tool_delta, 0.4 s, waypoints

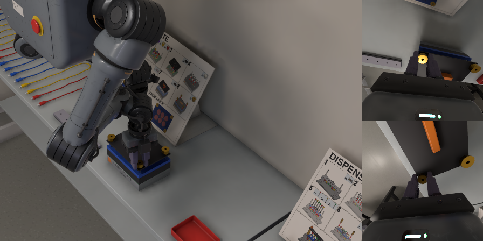R -71 1269 1308, -1 100 0, 90 0 43, 24. L -88 1269 1487, 0 100 0, 67 0 -74, 24. Base. Camera 1381, 3 64 77, 100 -4 0

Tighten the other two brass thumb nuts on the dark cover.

R500500500500499528476 L500500500500499529476 B500500500
